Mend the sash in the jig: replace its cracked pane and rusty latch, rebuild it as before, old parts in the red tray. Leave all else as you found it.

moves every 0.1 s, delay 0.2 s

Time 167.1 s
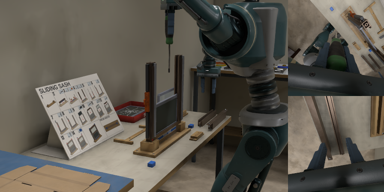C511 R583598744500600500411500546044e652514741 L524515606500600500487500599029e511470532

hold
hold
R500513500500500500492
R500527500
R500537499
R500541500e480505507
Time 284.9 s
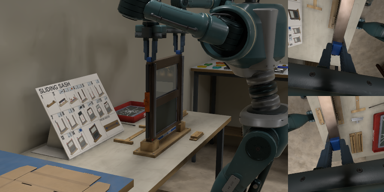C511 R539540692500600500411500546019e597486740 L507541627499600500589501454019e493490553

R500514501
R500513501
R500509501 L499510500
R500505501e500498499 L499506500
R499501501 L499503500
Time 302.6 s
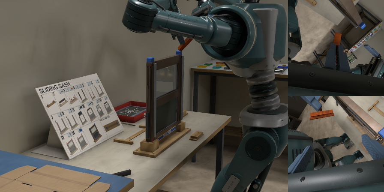C511 R556515673468572438446540574110e634499745 L540524645535568565493433574004e497498535

R500500500500500501500 L513500529506514515500
L505499515504507508500
hold
L499500500
hold
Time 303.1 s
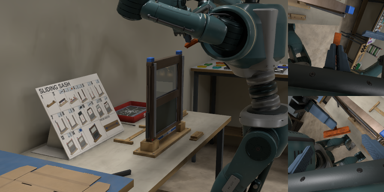C511 R556515673468571437446540574110e634499745 L548524661532571563533429563004e491490562

hold
hold
R494510490500500500488e493495501 L500500500
R487521481e484491502
R484525476
R485523478
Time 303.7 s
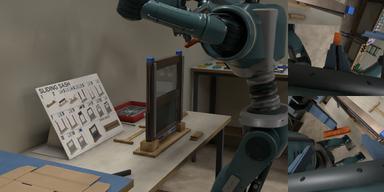C511 R555516671467571437446540574107e633498745 L548524661532571563532429563004e491490562

R490519482
R493514488
R497507494
hold
hold
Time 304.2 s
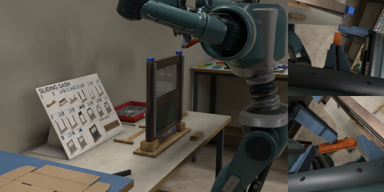C511 R549527661468571437446540574098e621495746 L548524661532571563532429563004e491490562

R500500500500500500460
R500500500500500500460
R500500500500500500460
R500500500500500500460
R500500500500500500490
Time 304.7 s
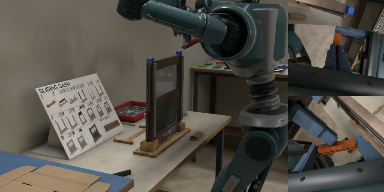C511 R548528661468571438446540574084e621495746 L548524661532570563532429563004e491490562

R500500500500500500490
R500500500500500500490
hold
hold
hold
hold
L500500500500500500520
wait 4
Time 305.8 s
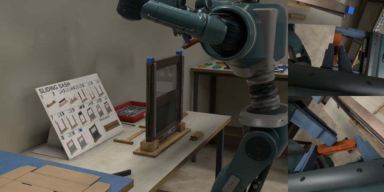C511 R548528661468571438446540574083e621495746 L548524661532570563532429563016e491490562

hold
L498496496500500500512
L495488490
R503499507 L491480483
R507499522 L489475478
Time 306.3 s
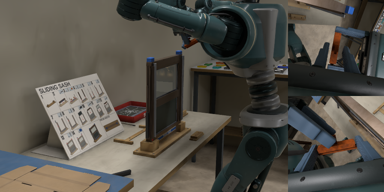C511 R548528661468571438446540574083e621495746 L547523660532571563532429563035e491490561

R511500538 L490476480
R515500551 L492482485
R516500559 L495489491
R517500561
R515502561502502498500
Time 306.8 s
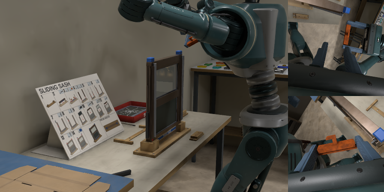C511 R552528675467571438446540574083e635503746 L542513651532570563532429563036e493490550

R510505563505507497500
R501510561509515495500
R491515555513524493500
R482518545516531493500
R477519536517534495500
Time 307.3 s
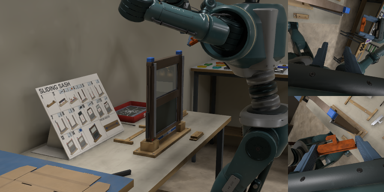C511 R558531710462577449460536584083e650511742 L542512650532571563532429563036e494491549

R475519531517535497500
R473519530517535500500e482491505
R469523530516533502500e475489508
R463529530514530504500e466490510
R459537527510523504500e460493510
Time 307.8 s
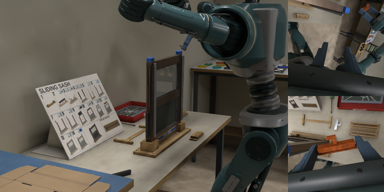C511 R546541728452588500519510598083e645509743 L542512650532571563533429563036e494490549

R457541522507514504500e457495508
R457543518504506503500
R457544516
R457545515
R456545515
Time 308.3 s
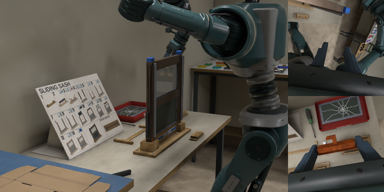C511 R525561741452584525546500589083e625506748 L542512650532571563532429563036e494490549

R456545514e451511495
R457545514
R458543514
R460541513
R466534510
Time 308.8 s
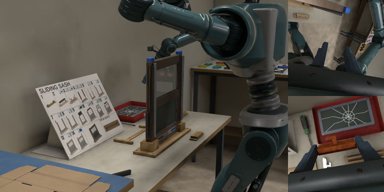C511 R503585749452584525546500589083e601512746 L542512650532571563532429563036e494490549

R475525507
R484515503
R492506500
hold
R499499500500500500500
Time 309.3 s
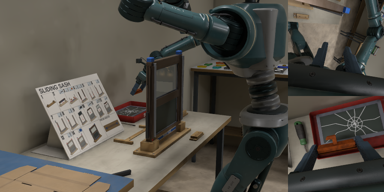C511 R490599754452584525546500589083e585521740 L542512650532571563532429563036e494490549

hold
hold
R496513501
R493527503
R490539504e481522485
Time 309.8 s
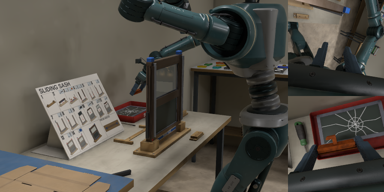C511 R489599754452584525546500589083e584522740 L542512650532571563532429563036e494490549

R488541505e478525481
R489541504e479529478
R491537504e481530477
R493527503
R496519502
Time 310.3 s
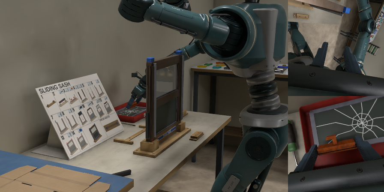C511 R484619756452584525546500589083e575534731 L542512650532571563532429563036e494491549

R498513501
R500511500500500500519
R500507500
hold
hold
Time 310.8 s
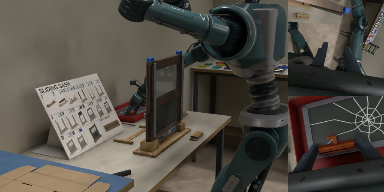C511 R483628757452584525547500589086e570543723 L542512650532571563532429563036e494491549

hold
hold
R503486499
R507470497
R511454495498502500500
R514448491495506499503e521458528
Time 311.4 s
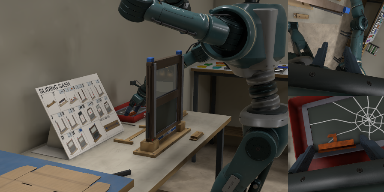C511 R483628757452584525547500589102e571542725 L542512650532571563532429563036e494491549

R517451486489517498500
R520462480482527498500
R521479477478535496500
R520491476477540495500e501492502
R519497475479543494500
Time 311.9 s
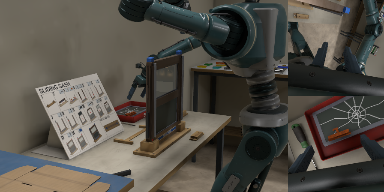C511 R490603751458588522565512575105e581523738 L542512650532571563532429563036e493490549

R519499475481544493500
R519499476483545491500
R519500476485545490500e493499496
R520504473488543490500e492500496
R521510470491539490500e496503497
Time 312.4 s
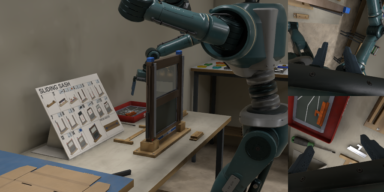C511 R500601739479597511597520512105e581522738 L542512650532571563532429563036e494490549

R521519469494528493500
R519525472497515496500
R514524478499506498500
R509518485
R505510491
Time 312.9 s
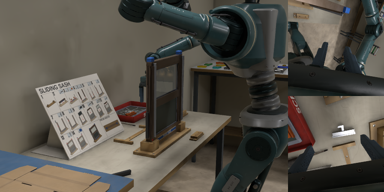C511 R511608723499600500585501447105e579524737 L542512650532571563532429563036e494491549

hold
R500500500
hold
hold
hold
R499516499500500500495
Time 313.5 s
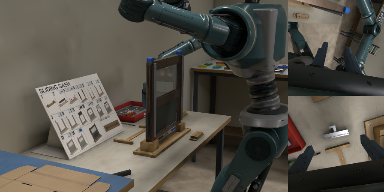C511 R514613719500600500584500446105e580527736 L542512650532571563532429563036e494491549

R498532499
R497541498e489520487
R497537499
R498529499
R500521499500501501500
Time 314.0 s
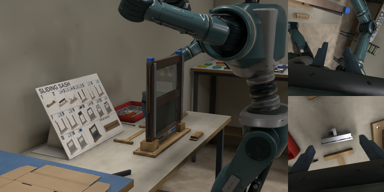C511 R513623718501600500584500445100e577533733 L542512650532571563532429563036e494491549

R499510500
R500503501
R500500500
R501500500500500500460
R500500500500500499460
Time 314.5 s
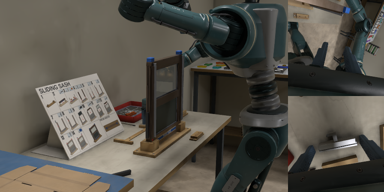C511 R512633718500600500583500445100e575538730 L542512650532571563532429563036e494491549

R500500500500500500460
R500500500500500500460
R501500500500500500490
R500500500500500500490
R500500500500500500490
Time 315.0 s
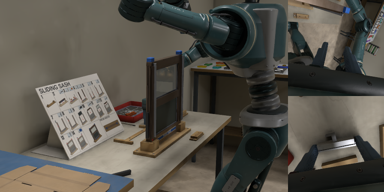C511 R512633718500600500583500445083e575538730 L542512650532571563532429563036e494491549

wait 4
R501484503
R504466506
R511451512e518468522
R521446515
R529445520
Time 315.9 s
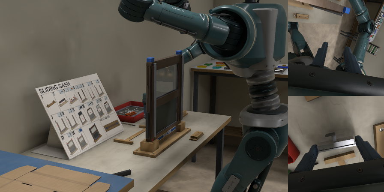C511 R514624720500600500583500445083e577534733 L542512650532571563532429563036e494491549

R535448521
R538450522500499499500
R539450520500495499500
R540449515500486499500e547477511
R540450509499474499500e548479506
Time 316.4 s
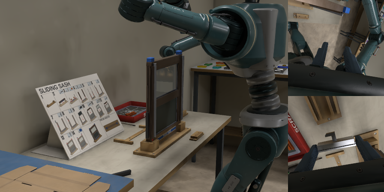C511 R530596730499600500584501446083e597518745 L542512650532571563532429563036e494491549

R538454500499461499500e544485503
R535459492499450499500e538490500
R532464486499445499500e530492498
R530468483499443499500e526495497
R528469483499443499500e525497497
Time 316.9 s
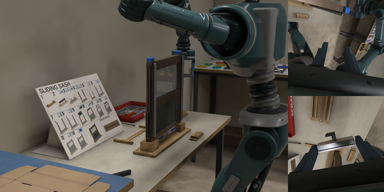C511 R550572731499600500600501507083e621509748 L542512650532571563532429563036e493490549

R527469483499443499500e521496496
R527469482499443499500
R526469480499443500500
R522467475497444502500
R516464467493447505500
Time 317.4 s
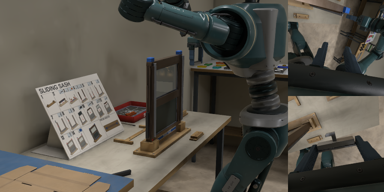C511 R563557723499600500555500583083e634507746 L542512650532571563532429563036e494490549

R505462455488455510500
R494462445483464514500
R484464440479476516500
R476467439476485516500e487490502
R472468438475491517500e486490502
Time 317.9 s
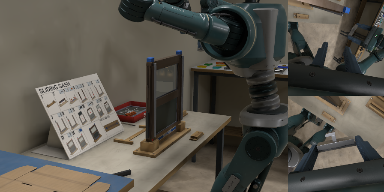C511 R568537700488597479467516593083e639506745 L542512650532571563532429563036e494490549

R471470438475494517500e483492502
R473482443479496514500e478495503
R476496451484497510500e474496503
R482507464490498506500
R488511477
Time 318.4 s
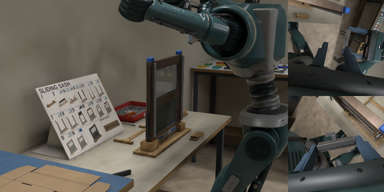C511 R555524670470576442448538576083e630501746 L542512650532571563533429563036e494490549

R494508489
R498503496
hold
hold
L507510508500500499488
L513521516
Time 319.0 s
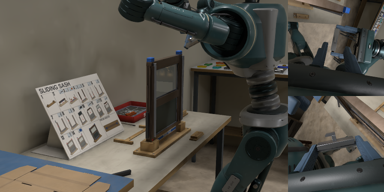C511 R551528661468571437446540573083e622500747 L542512650532571563532429563036e494490549

L516526520e497495525
L514524519
L511519515500500501500
L507513510
L503506506
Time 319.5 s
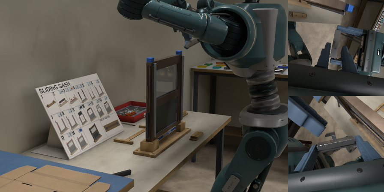C511 R551528661468571437446540573083e622500747 L548521657533570563532429563024e492489558

L501502502
hold
L500500499500500500476
hold
L500500500
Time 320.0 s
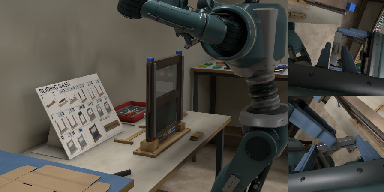C511 R551528661468571437446540573083e622500747 L550525660532571563532429563024e491489562

hold
hold
hold
hold
hold
R500500500500500500519
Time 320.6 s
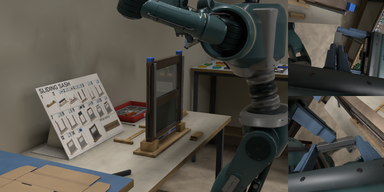C511 R551528661468571437446541573083e622500747 L550525660532570563532429563004e491489562

hold
hold
hold
hold
hold
R502494505
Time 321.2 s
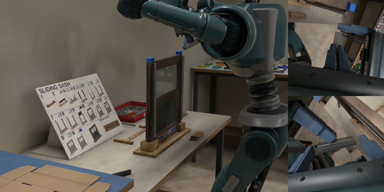C511 R551528661468571437446541573102e622501747 L550525660532571563532429563004e491489562

R507484514
R513476526 L498494495
R520473538 L493484486500500499500
R525478545 L485480472498495494500
R529490550 L477484458495486486500
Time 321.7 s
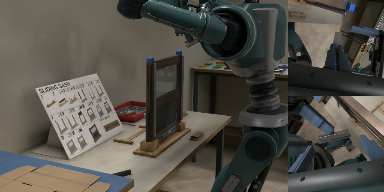C511 R555521669468571437445540573102e628502747 L549523659532571563532429563004e492489561

R529499550500500499500 L472493450492478478500
R528503548 L470503447490473471500
R524504541 L470510446489471468500
R517504530 L470511446488470467500
R510502518 L470512446487470466500
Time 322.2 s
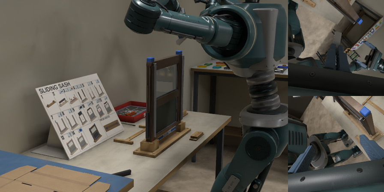C511 R569517694467570437446541574102e652511741 L536519636535566566485434574004e498498532

R504501507 L469512447487471465500
R501501502 L465513453487473466500
R500501500 L459514463488476469500
L456515481490481475500
L456515502493489485500
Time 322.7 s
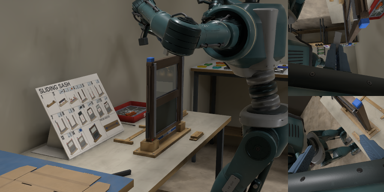C511 R573518701468571437446540574102e657513738 L519525609538559571422480559004e523511504

L463513515496495493500
L473509517
L484505512
L493502506
hold
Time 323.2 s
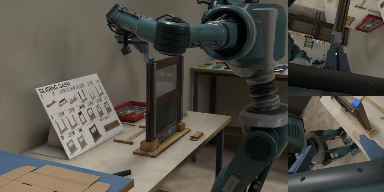C511 R573518701468571437446540574102e657513738 L501530611540557572412501548004e517511508

hold
hold
L503502508e497496503
Re499502500 L506504516e493495506
L506505517
L505504512
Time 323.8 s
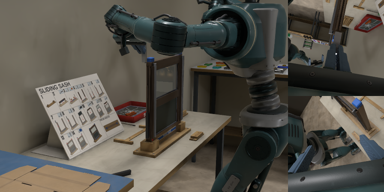C511 R573518701468571437446540574102e658512738 L500531614539557572412501547004e515511510

L503506505
L501510501
L499512499
L499511499
L500507499
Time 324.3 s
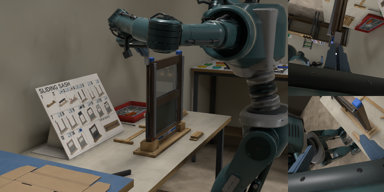C511 R573518701468571437446540574102e657513738 L502534619539557572412501547004e513510512

L500503500
L500500500500499501500
hold
hold
L500514500
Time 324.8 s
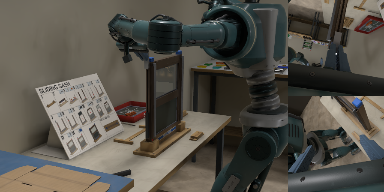C511 R573518701468571437446540574102e657513738 L502538619539557572412501547004e513511512

L500529500
L500541499
L500545499
L500548499
L500548499
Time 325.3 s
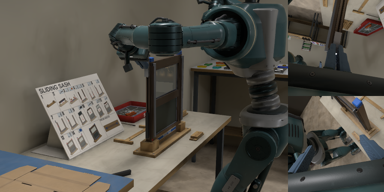C511 R573518701468571437446540574102e657513738 L502548619538557572412500547004e513513511

L500545499
L500540499
L500530499500501500500
L499520499
L499514499e496500504
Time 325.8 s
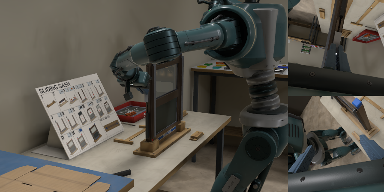C511 R573518701468571437446540574102e657513738 L502571619538557573412500547004e511518514

L500512499
L500507499
hold
hold
L499499499499500500520
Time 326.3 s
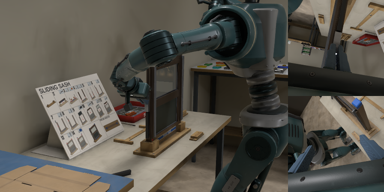C511 R573518701468571437446540574102e657513738 L502579619539557572412500547004e509520516

hold
L499498500500500500500
L499497498
L494490488
L488485476499500502508
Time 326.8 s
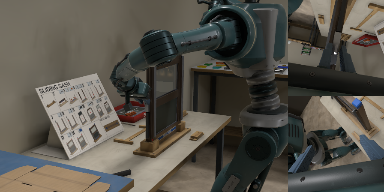C511 R573518701468571437446540574102e657513738 L502579618539558572412500547023e509520515

L487494469493501509500
L489509467487502518500
L493524470481503524500
L496533473478504527500
L498536476476506528500
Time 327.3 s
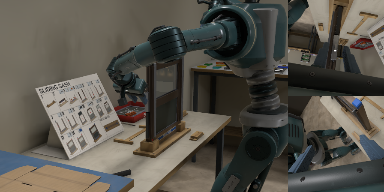C511 R573518701468571437446540574102e657513738 L497577607531569566413493549032e516516509

L497536475474507527500
L496534474473507526500
L496532474472507525500
L496531474471507523500e474511526
L495530474470507522500
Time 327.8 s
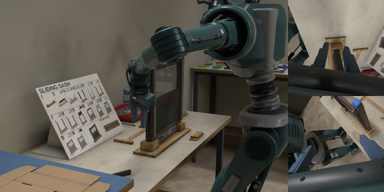C511 R573518701468571437446540574102e657513738 L496595593495596527426479564032e515517510

L495527475470507520500
L497525477471506517500
L498518482477505513500
L499512488484503509500
L499506494492501505500
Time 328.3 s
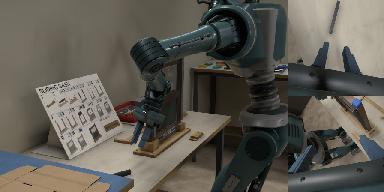C511 R573518701468571437446540574102e657513738 L494611580461589479441493580032e502527526

L500502498
hold
hold
L495514496500500499495
L489528493e505512498
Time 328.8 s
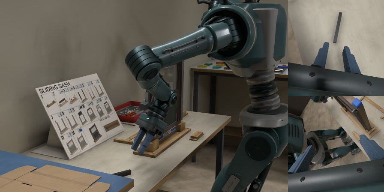C511 R573518701468571437446540574102e657513738 L494614577453582467443500582032e499532533

L487535491500500500496
L488533491
L489525493
L492516494
L496508497
